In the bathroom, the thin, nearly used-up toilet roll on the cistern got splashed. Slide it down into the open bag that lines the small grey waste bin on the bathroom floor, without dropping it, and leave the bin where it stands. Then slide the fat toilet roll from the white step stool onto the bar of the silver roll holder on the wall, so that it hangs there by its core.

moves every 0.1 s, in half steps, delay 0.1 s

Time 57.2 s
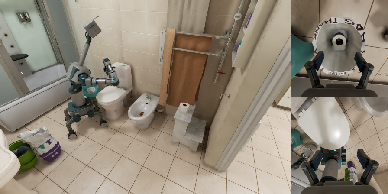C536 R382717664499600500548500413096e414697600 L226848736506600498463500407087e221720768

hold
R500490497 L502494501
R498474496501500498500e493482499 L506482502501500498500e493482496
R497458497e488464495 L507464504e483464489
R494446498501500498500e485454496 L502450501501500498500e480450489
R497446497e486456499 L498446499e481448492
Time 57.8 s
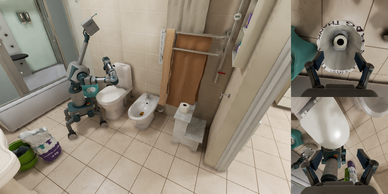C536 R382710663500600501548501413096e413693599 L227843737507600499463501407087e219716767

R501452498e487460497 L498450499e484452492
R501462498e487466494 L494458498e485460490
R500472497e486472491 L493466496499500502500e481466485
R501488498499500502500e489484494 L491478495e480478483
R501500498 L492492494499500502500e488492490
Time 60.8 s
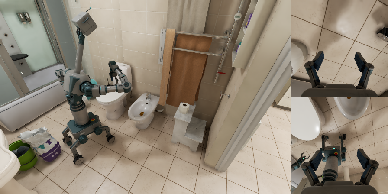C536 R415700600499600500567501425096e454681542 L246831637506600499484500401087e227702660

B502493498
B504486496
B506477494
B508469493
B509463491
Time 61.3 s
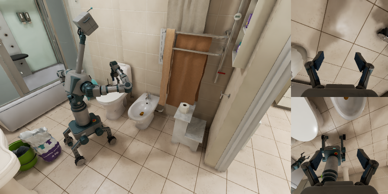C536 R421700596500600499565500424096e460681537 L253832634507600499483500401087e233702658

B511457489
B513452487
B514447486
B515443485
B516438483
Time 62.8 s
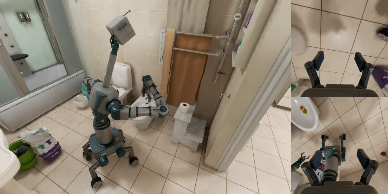C536 R508700513499600500551500414096e534681450 L349831581506600498465500406087e332702609

B512452488
B511458489
B509465490
B507472492
B506479494
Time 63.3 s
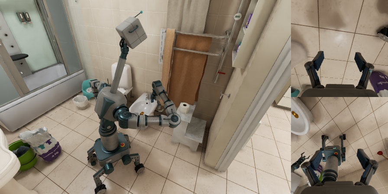C536 R527701490499600500547501412096e550681426 L371831566505600498461500408087e356702594

B504486496
hold
B502496499
B506493499
B511486498
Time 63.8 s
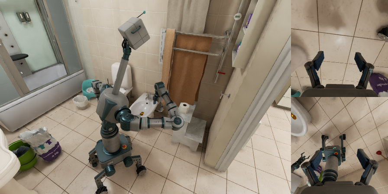C536 R530700486500600500546500411096e555681419 L376832562506600498460500408087e363702589

B516478496
B520472494
B524467493
B528462493
B532458492
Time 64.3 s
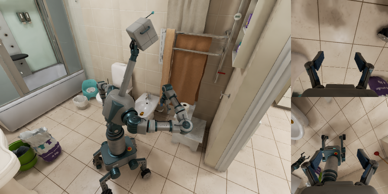C536 R547700476500600500544500410096e568681409 L394832555506600497458500409087e380702584

B535454490
B538450489
B540447489
B541445489
B542443488
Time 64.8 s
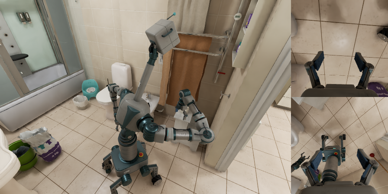C536 R578700456499600500541500409096e595681389 L428831542505600497455500411087e413702571

B542443488
B542444489
B540446489
B539448489
B537450489
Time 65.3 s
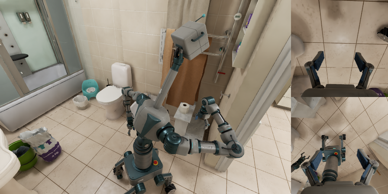C536 R612700432499600500537500407096e626681365 L466831525505600497451500413087e452702554

B534454490
B531458492
B528463493
B525468493
B520474494
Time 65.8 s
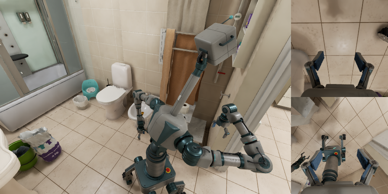C536 R637700413499600500534501406096e651681345 L494831510505600497448500414087e483702540

B515480496
B510486497
B506492498
hold
hold
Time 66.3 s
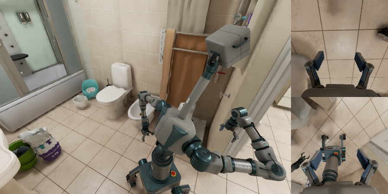C536 R646701406499600500533501405096e660681337 L504831505505600497447500415087e496702534

hold
hold
hold
hold
L509492502501496498500
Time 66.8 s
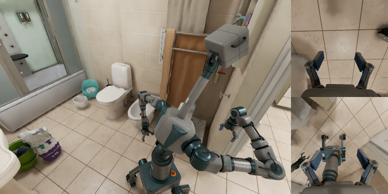C536 R646700407499600500533500405096e660681337 L504832505505600497447500415087e496702534

L519486508502492494467
L534478515503488490500
L547470521503482487500
L564462527506476484500
L573458531508474481500
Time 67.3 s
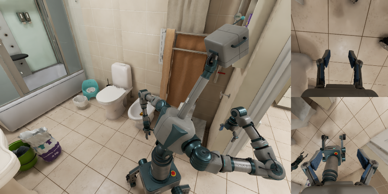C536 R646700407499600500532500405096e660681337 L513827509513599500458506409054e497699535

L577456532507472479500
L579456534505472478500
L576456534505472478500
L576456534508472478500
L577456532508472478500
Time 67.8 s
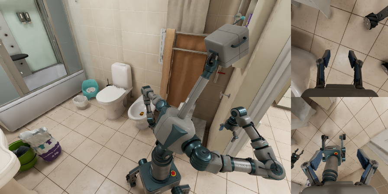C536 R646700407499600500533500405096e660681337 L535815518531595511486517402054e504691540

L577454532507472479500
L577454532507472479500
L577454535507472479500
L574450535508472478500
L573444534508472478500
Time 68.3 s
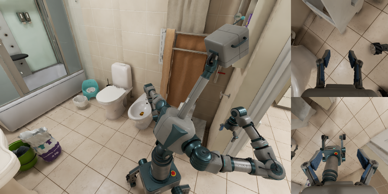C536 R646700407499600500533500405096e660681337 L556804528543586527516522404054e510686543

L567436535507470479500
L563428537507472479500
L559424536507472479500
L559420536508472478500
L558416537508472478500
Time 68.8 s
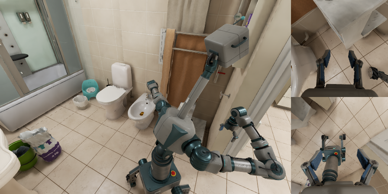C536 R646700407499600500533500405096e660681337 L575786538549575544546521414054e518678545

L556414539507472479500
L556414539507470479500
L556416536507470479500
L556416536509472479500
L556416536509472479500e496506502
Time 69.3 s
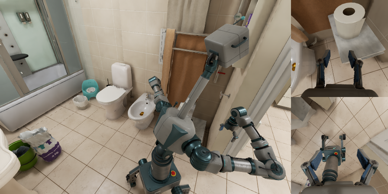C536 R646700407499600500533500405096e660681337 L591763548548562562571514431054e523669545

L555416537507472479500e494516501
L554416535507474479500e482542503
Re502504501 L547426531507476482500e492544504
Re500502503 L534436528507478485500e520510504
L522454521505484488500e532482505
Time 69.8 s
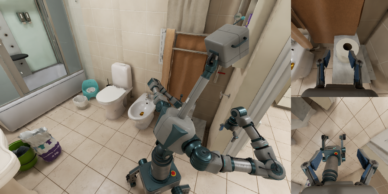C536 R646700407499600500533500405096e660681337 L606743557540551576587504451054e521674546

L517466511502492491500e536472501
L507482504e523480501
L502490501501500498500e513490500
Le512496502
hold
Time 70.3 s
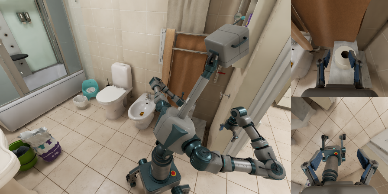C536 R646700407499600500533500405096e660681337 L609737560538548579590500457054e525671546

L498498499
L501502506
L504508514
L510522526503500500500
L515532536
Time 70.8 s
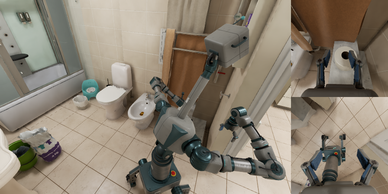C536 R646700407500600500533500405096e660681337 L610740562538547579590500457054e527670546

L515538538
L513538534
L508532525
L504528514
L501524506
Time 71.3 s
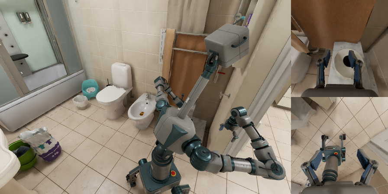C536 R646700407500600500533500405096e660681337 L614751571538546580590500457054e537669547

L497522500
L498522496
L500518497
L498512499
L498506499
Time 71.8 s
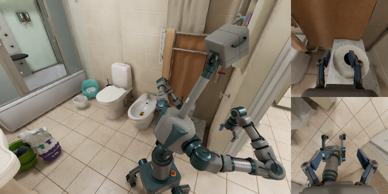C536 R646700407499600500533500405096e660681337 L614758572538547580590500457054e543671547

hold
L498496499
L498496499500500500460
L498496499500500500460
L498496499500500500460
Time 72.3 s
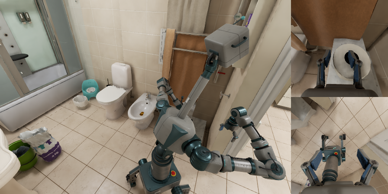C536 R646700407499600500533500405096e660681337 L614759572538547580590500457046e544672547

L498496499500500500462
hold
hold
hold
hold
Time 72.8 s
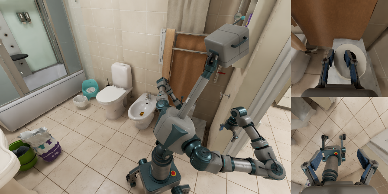C536 R646700406499600500533500405096e660681337 L614759572539547580590500457033e543672547

hold
hold
L498490499
L498478499
L497464497
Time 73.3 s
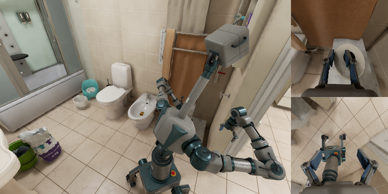C536 R646701407499600500533500405096e660681337 L614758572538547579590500456030e543672547

L492452494499498502500
Re500500503 L483444486492498504500e449486499
Re500500503 L474440478485498506500e423500496
L463444469481498508500e391554493
L459450461477498509500e380620479
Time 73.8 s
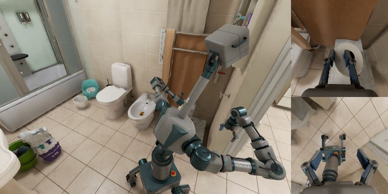C536 R646700407499600500533500405096e660681336 L610745568535555575590500457028e528671546

L452452458473498511500
L446454456471498513500
L443452453470498514500
L441452452469498516500e480522486
L443452453469496516500e491504495
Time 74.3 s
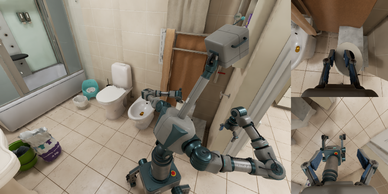C536 R646700407499600500532500405096e660681336 L596733556527577557591499458028e504701538

L444454454469496516500e498500499
L449458458472496516500
L455462466476496514500e503488505
L466472475481498510500e501482506
L478480482489498507500e501480506
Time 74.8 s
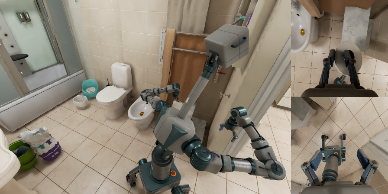C536 R646700407499600500533500405096e660681336 L583722546516592536592500460027e502703536

L488488490495498503500e502484504
hold
hold
hold
hold
L497494497 B506501498
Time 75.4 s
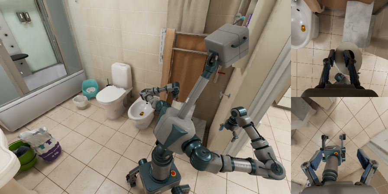C536 R646700407499600500533500405096e660681336 L581721544513594532592501461027e501701537

B517502493
B530503487
L504500501499500502500 B542504482
B552504478
B558504475
